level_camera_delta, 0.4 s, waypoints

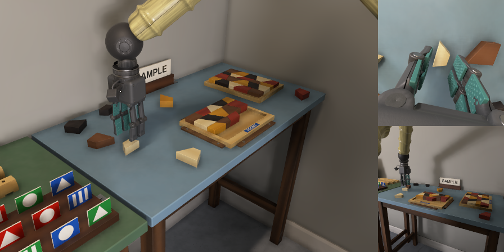R -139 465 817, 1 100 0, -83 0 56, 40. Camera 530, 2 48 88, 100 -4 0

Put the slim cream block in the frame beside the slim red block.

R498500499500500501500
